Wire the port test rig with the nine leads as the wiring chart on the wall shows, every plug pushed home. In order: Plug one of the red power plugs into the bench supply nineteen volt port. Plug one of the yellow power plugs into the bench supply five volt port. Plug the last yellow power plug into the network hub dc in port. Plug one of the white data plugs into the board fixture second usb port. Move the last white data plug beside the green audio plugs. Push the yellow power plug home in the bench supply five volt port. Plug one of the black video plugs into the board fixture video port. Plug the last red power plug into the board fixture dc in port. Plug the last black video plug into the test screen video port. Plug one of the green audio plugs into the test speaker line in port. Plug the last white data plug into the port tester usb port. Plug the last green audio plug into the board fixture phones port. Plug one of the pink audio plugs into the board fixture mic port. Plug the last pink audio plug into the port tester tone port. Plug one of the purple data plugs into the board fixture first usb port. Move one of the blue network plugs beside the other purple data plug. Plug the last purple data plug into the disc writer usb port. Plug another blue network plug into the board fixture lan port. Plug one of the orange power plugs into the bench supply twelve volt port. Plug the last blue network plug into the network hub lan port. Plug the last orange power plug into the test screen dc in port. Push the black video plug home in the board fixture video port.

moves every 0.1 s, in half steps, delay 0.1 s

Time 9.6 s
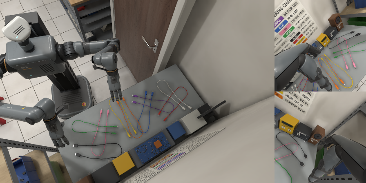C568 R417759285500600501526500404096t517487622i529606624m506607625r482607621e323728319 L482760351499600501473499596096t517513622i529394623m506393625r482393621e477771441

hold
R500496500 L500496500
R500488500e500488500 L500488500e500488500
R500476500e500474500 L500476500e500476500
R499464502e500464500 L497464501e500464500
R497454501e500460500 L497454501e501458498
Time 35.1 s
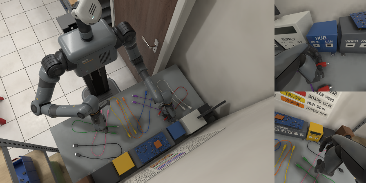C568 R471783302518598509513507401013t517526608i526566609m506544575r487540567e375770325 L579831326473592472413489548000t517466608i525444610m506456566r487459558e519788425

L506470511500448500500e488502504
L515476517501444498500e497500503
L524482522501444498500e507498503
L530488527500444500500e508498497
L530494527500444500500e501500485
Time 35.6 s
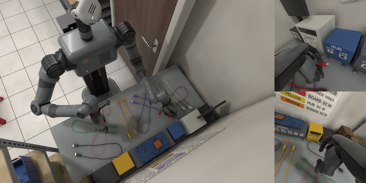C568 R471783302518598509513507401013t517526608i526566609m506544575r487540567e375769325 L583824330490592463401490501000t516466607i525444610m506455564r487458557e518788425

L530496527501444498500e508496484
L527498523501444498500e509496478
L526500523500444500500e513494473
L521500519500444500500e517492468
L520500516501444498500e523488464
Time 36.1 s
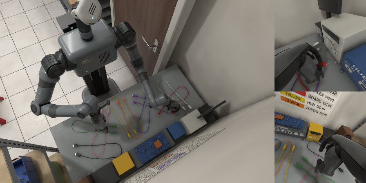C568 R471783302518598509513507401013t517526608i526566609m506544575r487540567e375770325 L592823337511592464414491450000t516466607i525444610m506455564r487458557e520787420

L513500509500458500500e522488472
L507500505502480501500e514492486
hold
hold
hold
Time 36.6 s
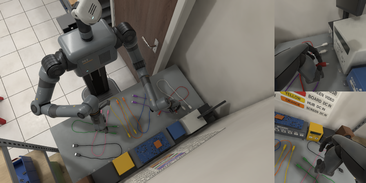C568 R471783302518598509513507401013t517526608i526566609m506544575r487540567e375769325 L594823339520593469429492430000t516466607i525444610m506455564r487458557e524785414

L509504488
L515508478498498499500
L516508476
L515506478500498500500
L514504482499498502500
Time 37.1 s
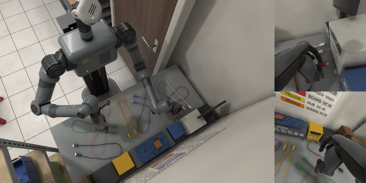C568 R471783302518598509513507401013t517526608i526566609m506544575r487540567e375770325 L597825335521593468430491429000t516466607i525444610m506455564r487458557e525784411

L511502483
L508500486498498499500
L507500488t508474483r500499499
L506500490
L505498491
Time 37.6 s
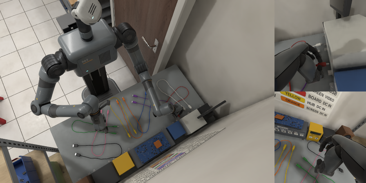C568 R471783302518598509513507401013t517526608i526566609m506544575r487540567e375769325 L600826330521592468431491428000t516466608i525444610m506455564r486457556e527781405

L505500491
L505498491
L505496493
hold
hold
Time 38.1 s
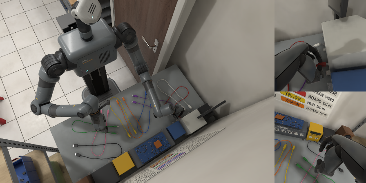C568 R470783303518598509513507401013t517526608i526566609m506544575r487540567e375770325 L601826329521592468431491428000t516466608i525444610m506455564r486457556e528780403

L506498490
L508498486
L508496484
L509496482
L511498478
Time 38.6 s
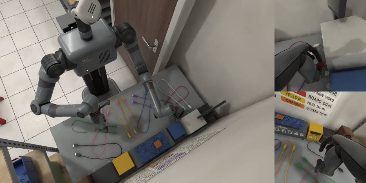C568 R470783303518598509514507401013t517526608i526566609m506544575r487540567e375769325 L602825328521593468431491428000t514465607i525444610m506455564r486457556e529779402

L511498478
R501502496 L508498479
hold
L504500484
Lt512475483i498526477
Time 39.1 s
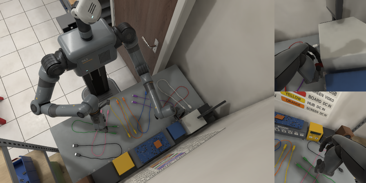C568 R470783303518598509514507401013t517526608i526566609m506544575r487540567e375769325 L603825327521592468431491428000t512465607i525444610m506455564r486457556e529778400

hold
L501500492500500500500
hold
Lt512476485i499525479
L500498494t506487494i499514491
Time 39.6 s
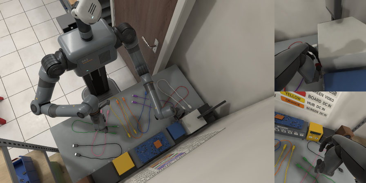C568 R470783303518598509513507401013t517526608i526566609m506544575r487540567e375769325 L603825326521592468432491428000t513465607i525444610m506455564r486457556e529778399

L500498496t500501500i500501500
L498498499i500499500
L497498503t500502500i500498500
L494500510499498504500t500502500i500498500
R500500500 L488504519495494509500t500504499i500497499
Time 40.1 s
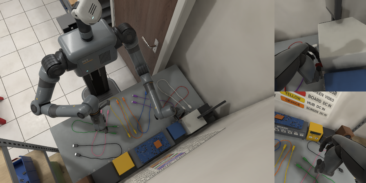C568 R470783302518598509513507401013t517526608i526566609m506544575r487540567e375769325 L602825326521592468431490428001t512466607i525442610m506455564r486457556e529779400

L486508525493490512500t502505500i501494499m500501504r500502504
L488508525493488512500t503503500i500496499m500502507r500501505
R502500501 L491506518495492509500t504501501m500502508r500501505
L495502507m500500506r500501506
Lm500499504r500501505
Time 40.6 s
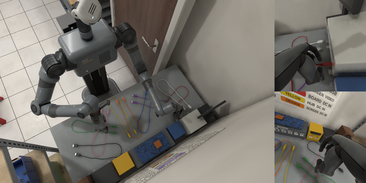C568 R471783302518598509513507401013t517526608i526566609m506544575r487540567e375770325 L599826332515592464439480424007t516470607i525437609m506457571r487458561e526781404

R498500499 Lm500499503r500501504
Lt501501500i500499500r500500502
R494502493e488490498 Li500498500
R485504483501500498500e471474491 Lt500502500r500500501
R477508472e459464490 L497490501t500501500i500499500
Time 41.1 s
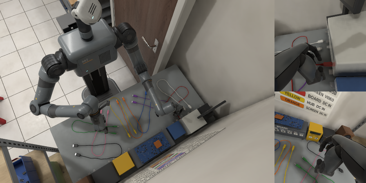C568 R470784301519598509513507401013t517526608i526566609m506544575r487540567e374769325 L599827332515592464439480424009t517471607i526436609m506456575r487459566e526781404

R472512466501500498500e453458493 L496476505
R466512459501500496500e452462503 L493464508500504500500
R462514455 L487458510501510498500
R457516449501500498500 L474458505501512498500e498508521
R453518443501502498500 L456464496503514499500
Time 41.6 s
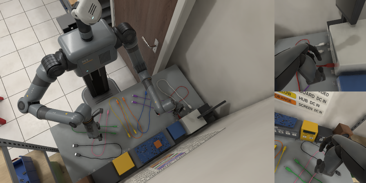C568 R461787291520597511514508401013t517526608i526567609m506544575r487540567e362759325 L597818333514592463435481427010t517472607i526435609m506456575r487460567e526782406

R452520441501502498500 L440474488503514499500e491508518
R452520441501500498500 L428484481501514498500e494508521
R456518447501500498500 L421490478501514498500e488508515
R465514457 L415492476503514499500e489506511
R477510472499500497500 L409492474501514498500e493504508
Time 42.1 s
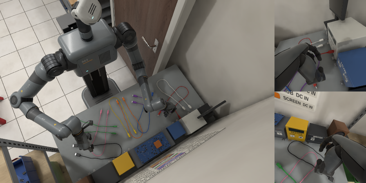C568 R449792276522597512514509401013t517526608i526567609m506544575r487540567e354754330 L578812329511592463425483436010t517472607i526435609m506456575r487460567e523785412

L408496473501514498500e484506502
L405502474501514498500e474508496
L403508473501514498500e469508492
L404514471501514498500e469506490
L408520471501514498500
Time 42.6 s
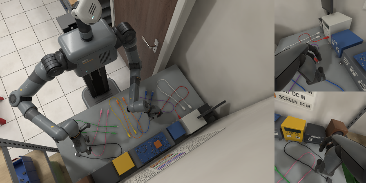C568 R447793273523597512514509401013t517526608i526567609m506544575r487540567e352753331 L552813321509592462417486446010t517472607i526435609m506456575r487460567e518786412

R500500500 L409522474501514498500
L411524474501514498500
L417522476501514498500
L424520479500514500500e482500491
L438516483500514500500
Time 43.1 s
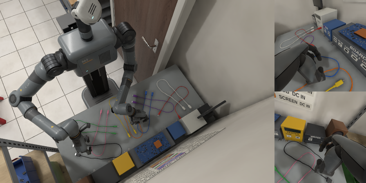C568 R447793273523597512514509401013t517526608i526567609m506544575r487540567e352753331 L527818314506592462410488457010t517472607i526435609m506456575r487460567e509788409

L450514485501514498500
L468510490501510498500
L486504497
hold
hold
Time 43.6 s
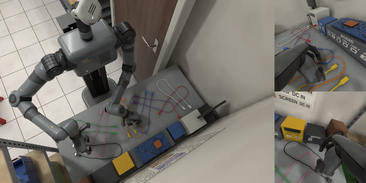C568 R447793273523597512514509401013t517526608i526567609m506544575r487540567e352753331 L518821311504592462407490465010t517472607i526435609m506456575r487460567e506787408

L501502498
L502512484500492500500
L503524471500482500500
L504528467500478500500e495484453
L503528469500478500500e508482452
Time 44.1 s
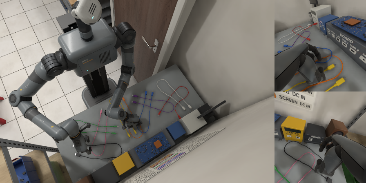C568 R447793273523597512514508401013t517526608i526567609m506544575r487540567e352753331 L518825307507593463410489457010t517472607i526435609m506456575r487460567e504786403

L503526475498478499500e509480454
L503524482497478501500e507480460
L501522487499478502500e504480463
L498522493500478500500e502482467
L500520496500478500500e503484471
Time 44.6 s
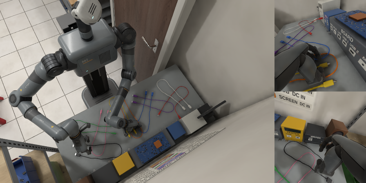C568 R447793273523597512514508401013t517526608i526567609m506544575r487540567e352753331 L519832302515592465422489439010t517472607i526435609m506456575r487460567e506781391

L501516498499480502500e503486475
L500508500499488502500e501490485
hold
L499500502500500500500
hold
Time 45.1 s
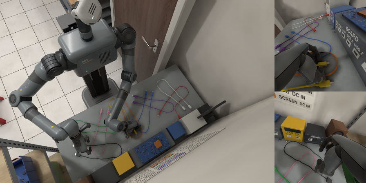C568 R447793273523597512514508401013t517526608i526567609m506544575r487540567e352753331 L519835302519592466430489430010t517472607i526435609m506456575r487460567e506778386

Lt500497500i500503500
Lt500495500i499505500
hold
Li499505500
Li499505500
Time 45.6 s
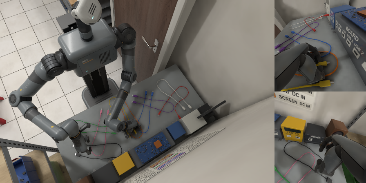C568 R447793273523597512514509401013t517526608i526567609m506544575r487540567e352753331 L519835302519592466429489430003t517468607i525440609m506456575r487460567e506778386

Lt500499500i499505500
Lt501498498i500505497
Lt502485492i499515490m500500497r500500498
Lt504475485i498523482r500500497
Lt505473484i498525480m500500497
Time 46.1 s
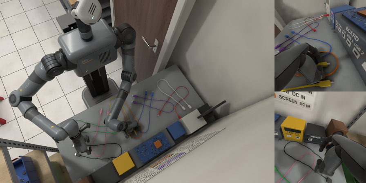C568 R447793273523597512514509401013t517526608i526567609m506544575r487540567e352753331 L519835302519592466429489430000t517467607i525444609m506456573r487460566e506778386

Lm500500497r500500497
Lt506472483m500500497r500500497
Lt506472482i498526478m500500497
Lm500500497r500500497
hold
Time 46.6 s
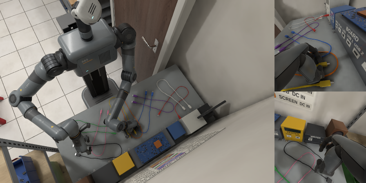C568 R447793273523597512514508401013t517526608i526567609m506544575r487540567e352753331 L519834302519592466429489430000t517466608i525444610m506456569r487460561e506778386

L502498501m500500497r500499497
L504484506501508498500e519506512
L508468514501516498500i498527477m500500497r500499498e533512526
L510456523501518498500e536514535
L510446530501518496500e535514537
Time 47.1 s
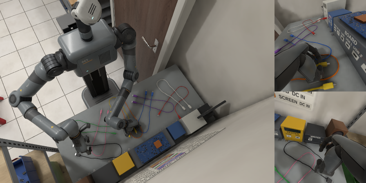C568 R447793273523597512514509401013t517526608i526567609m506544575r487540567e352753331 L520830304517592465424490436000t517466608i525444610m506456565r487458558e510779389

L506440539503518497500t506472481m500499499r500499499e535514543
L502438550503518497500e532516551
L497438563501520498500e495528569
L495440575501520498500e452538585
L494440583501518496500e441534587
